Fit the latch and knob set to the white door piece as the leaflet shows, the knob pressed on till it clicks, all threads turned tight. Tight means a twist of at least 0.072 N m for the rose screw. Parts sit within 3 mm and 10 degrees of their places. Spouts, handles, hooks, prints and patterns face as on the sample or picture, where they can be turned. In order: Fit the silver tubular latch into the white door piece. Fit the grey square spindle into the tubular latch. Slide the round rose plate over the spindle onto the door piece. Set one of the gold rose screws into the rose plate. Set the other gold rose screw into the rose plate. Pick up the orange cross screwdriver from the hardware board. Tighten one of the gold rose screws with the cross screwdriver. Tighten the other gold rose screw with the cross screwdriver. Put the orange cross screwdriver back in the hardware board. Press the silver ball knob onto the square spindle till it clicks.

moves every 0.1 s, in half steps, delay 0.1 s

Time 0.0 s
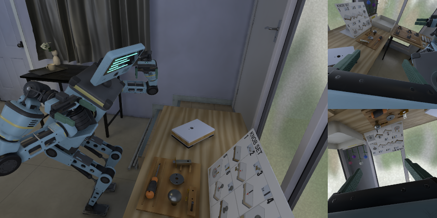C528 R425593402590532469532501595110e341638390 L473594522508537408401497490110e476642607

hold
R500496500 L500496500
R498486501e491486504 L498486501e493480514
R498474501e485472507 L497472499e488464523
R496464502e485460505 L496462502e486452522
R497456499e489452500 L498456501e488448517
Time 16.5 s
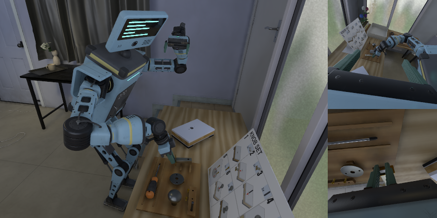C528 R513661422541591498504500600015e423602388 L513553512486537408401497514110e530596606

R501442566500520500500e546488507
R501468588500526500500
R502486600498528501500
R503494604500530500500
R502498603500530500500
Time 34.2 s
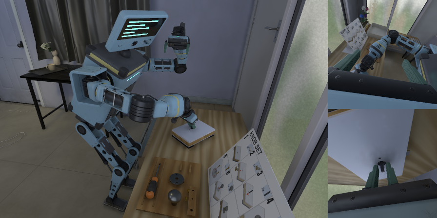C528 R546660491540587530440500580020e476592418 L513553512486537408401497514110e530596606

R500484500
R499464498500500500540
R492456473500500500540
R482462438498500501540
R472478413500500503540
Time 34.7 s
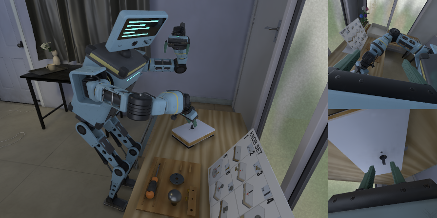C528 R544652484540587529440500580054e472588413 L513553512486537408401497514110e530596606

R469494402500500503530e437494443
R469504399e436498448
R469508399497500502500e435500452
R470512397e433504456
R471510398498500504500e435506462
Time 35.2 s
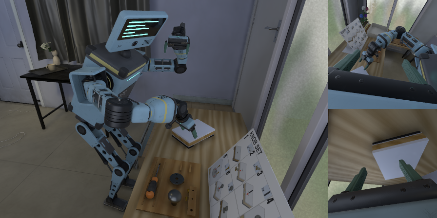C528 R535653457538588528440500580084e453587398 L513553512486537408401497514110e530596606

R469510399e437506468
R469510399497502502500
R469510399497502502500
R469510399
R471510398498500501500
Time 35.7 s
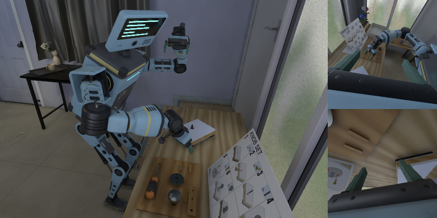C528 R526655429536590526441500581084e435590390 L513553512486537408401497514110e530596606

R469510399498500504500
R471510401498500504500e460500491
R472510403497500502500e467498493
R477508419
R480506439498502501500
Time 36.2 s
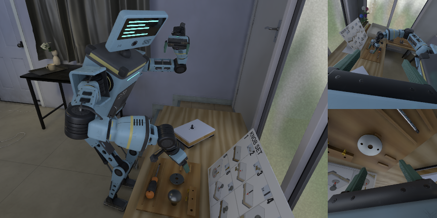C528 R518658403534591525441500581084e425591388 L513553512486537408401497514110e530596606

R490504465
R497502487498500501500
hold
hold
R498520501500500500491
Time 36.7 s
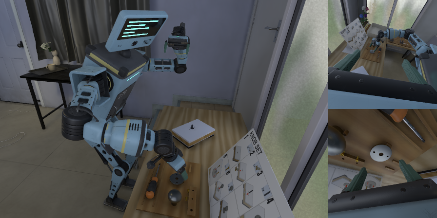C528 R517659398533591524441500581084e424591388 L513553512486537408401497514110e530596606

R497540502
R498546501500502500500
R500540500
R500528500
R500514500
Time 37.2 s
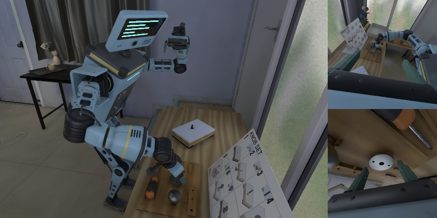C528 R516668398533591524442500581075e425594388 L513553512486537408401497514110e530596606

hold
hold
R501500502500500500460
R501500502500500500460
R500500500500500500460
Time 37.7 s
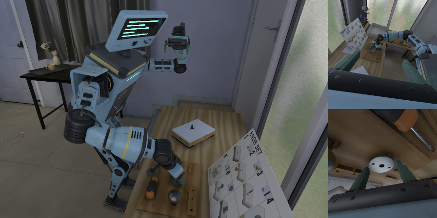C528 R516669398533591524442500581064e425595388 L513553512486537408401497514110e530596606

R500500500500500500490
R500500500500500500490
R500500500500500500490
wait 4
R500480500
R501456502
R505434513500504500500
R509426531500508500500
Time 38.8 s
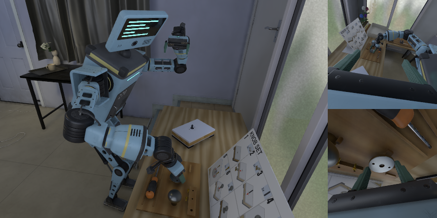C528 R517663399533591524442500582063e424592388 L513553512486537408401497514110e530596606

R519440559498516501500e508472501
R527464583500522503500e527476505
R531482595501526502500e539484508
R531494595502526499500e550490512
R530498596502526499500
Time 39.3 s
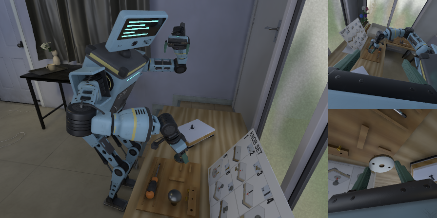C528 R523652419537592517459500591063e432587389 L513553512486537408401497514110e530596606

R530498596500526500500
R531498598500528500500
R530498596501528502500
R528498595501526502500e579490539
R530498593500526500500e585488550
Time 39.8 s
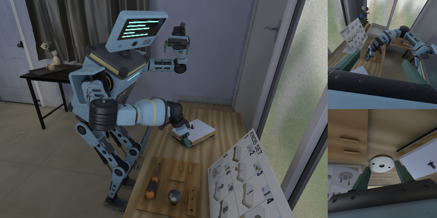C528 R532651445540592507483500598063e452585398 L513553512486537408401497514110e530596606

R530496596500528500500e586490557
R528498595500528500500e585496566
R530496593502526499500e578498571
R530498596502526499500e577496582
R528500595500528500500
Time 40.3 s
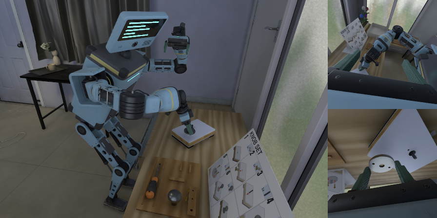C528 R541650471541591497508500600063e474583416 L513553512486537408401497514110e530596606

R526502589500526500500
R519508566500518500500
R513508543500512500500
R505508519
hold
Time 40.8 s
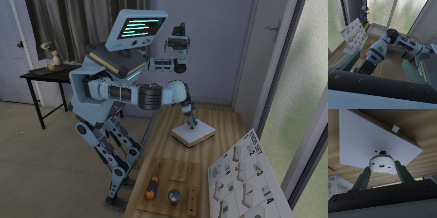C528 R546652490539591489526500597063e485585432 L513553512486537408401497514110e529596607

R500500500
hold
R500500500
R500504500
R502510499
R502512499
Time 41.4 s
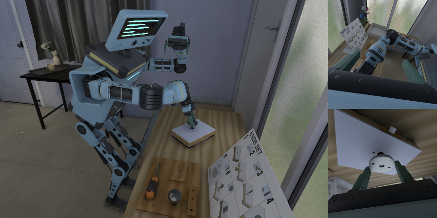C528 R546653490539591490526500597063e485586432 L513553512486537408401497514110e529596607

R500510500500498500500
R500510500
R500510500
R500510500
R500510500
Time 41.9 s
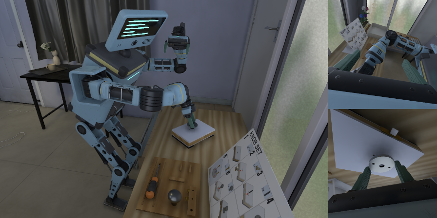C528 R546656490539591490525500597063e485588432 L513553512486537408401497514110e529596607

R500512500
R500512500
R500510500
R500510500
R500510500
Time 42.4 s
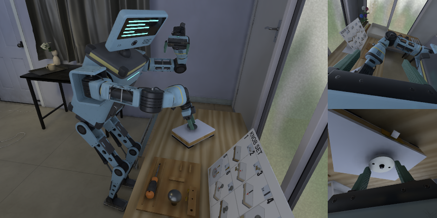C528 R546659490539591490525500597063e486590432 L513553512486537408401497514110e529596607

R500512500
R500512500
R500510500
R500500500
hold
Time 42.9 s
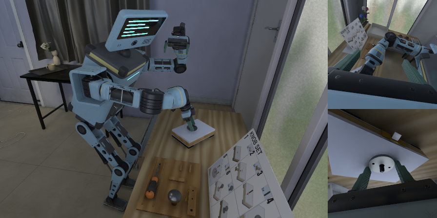C528 R546661490539591490525500597063e486591433 L513553512486537408401497514110e529596607

hold
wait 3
R500500500500500500511
hold
hold
hold
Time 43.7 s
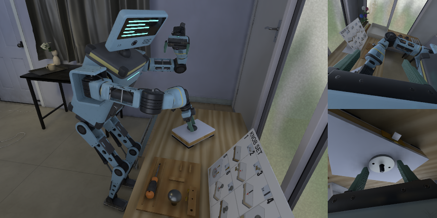C528 R547661490539591490525500597074e486591433 L513553512486537408401497514110e529596607

R500498500
R500482500
R499460498
R498442484
R494432467501498502460
R489452437501498504500
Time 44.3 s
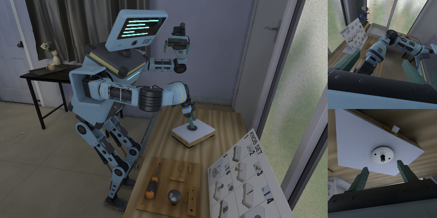C528 R546651488539591490525500597074e485587431 L513553512486537408401497514110e529596607

R485478413501498507500e456480438
R483498401502496509500
R483506401502496509500
R481516401502496509500
R482512402501496507500
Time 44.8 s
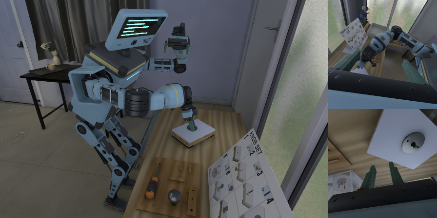C528 R541648460532594493521500598034e469584411 L513553512486537408401497514110e529596607

R483512401501498507500
R483512401501498507500e449504458
R483512401501496507500e450502463
R483512401502496509500e451502467
R483512401502498509500
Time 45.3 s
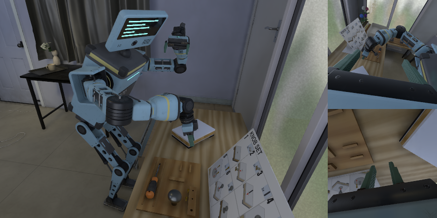C528 R536651436526596495518500598034e458585401 L513553512486537408401497514110e529596607

R482512402501498507500
R482512402501496507500
R483512401501496507500
R483514401501496507500
R483514401501496507500
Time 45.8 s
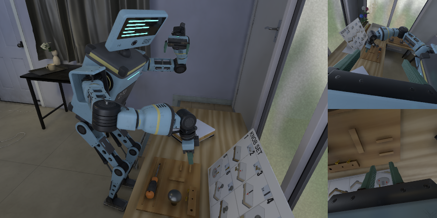C528 R531655408519598497515500599034e447588395 L513553512486537408401497514110e529596607

R483512404501498507500
R484510408501498507500e493500498
R486508424502498506500
R491506446501498504500
R495504471
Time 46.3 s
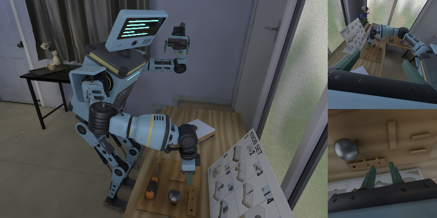C528 R527658383513599499512499599034e445590394 L513553512486537408401497514110e529596607

hold
R500500500
hold
R500502500500500500485
R497520500
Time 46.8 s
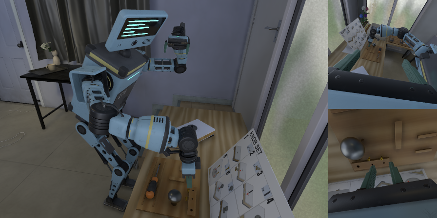C528 R526658382512599499512500599026e445590394 L513553512486537408401497514110e529596607

R496538501
R497546500
R500544500
R500530500
R501516502
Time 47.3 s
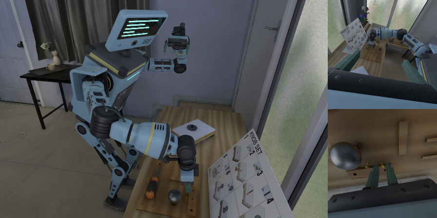C528 R526668382512599499512500599019e446594394 L513553512486537408401497514110e529596607

hold
R500502500
R500500500500500500481
hold
hold
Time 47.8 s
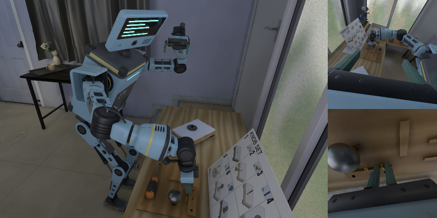C528 R526669382512599499512500599008e446595394 L513553512486537408401497514110e529596607

hold
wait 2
R499476498
R500452503
R504436525500496500500
R510432548500494500500
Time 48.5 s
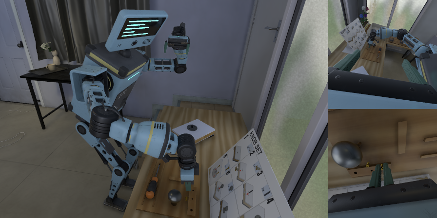C528 R526664383512599499512500599008e445593394 L513553512486537408401497514110e529596607

R515446574500490500500
R520468596500488500500e520476510
R522484605500486500500
R523490607500486500500
R520494606501486502500
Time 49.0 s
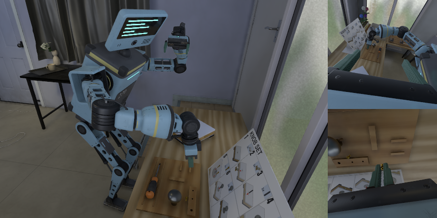C528 R531652407513599500501500600008e450586396 L513553512486537408401497514110e529596607

R522492605501486502500
R522492605500486500500
R520492606500486500500e549488533
R520492606500486500500
R522490605500488500500
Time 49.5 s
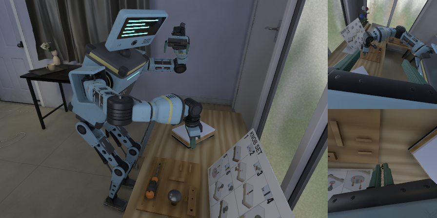C528 R537650436512599501487500599008e463584405 L513553512486537408401497514110e529596607

R522492605502488499500
R522492605502486499500
R520492604500486500500
R522492605500486500500e552490563
R522492605500486500500
